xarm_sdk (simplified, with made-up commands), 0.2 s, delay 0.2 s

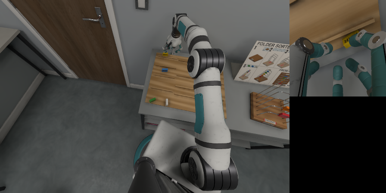R 722 390 92, 14 7 -99, 87 47 16, 32, tips 0 -27 146, 41 -13 147, 13 18 147, -13 18 147, -41 -13 146. Base. Camera -3 219 765, 37 21 -91, 49 -87 0
arm.set_servo_cartesian([722.4, 390.0, 91.7, 170.9, 0.5, 118.6])
arm.set_gripper_position(171)
arm.move_thumb(0.0, -27.0, 146.5)
arm.move_index(40.6, -13.4, 146.5)
arm.move_middle(13.0, 18.0, 146.6)
arm.move_ring(-13.0, 18.2, 146.8)
arm.move_little(-40.7, -13.2, 146.3)
base.move(0.0, 0.0, 0.0)

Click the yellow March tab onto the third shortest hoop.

arm.set_servo_cartesian([730.6, 428.5, 69.9, 167.5, 0.1, 118.4])
arm.set_gripper_position(172)
arm.move_thumb(0.0, -27.7, 146.2)
arm.move_index(40.3, -12.6, 147.0)
arm.move_middle(13.0, 18.2, 146.5)
arm.move_ring(-13.0, 18.3, 146.8)
arm.move_little(-40.8, -13.3, 146.2)
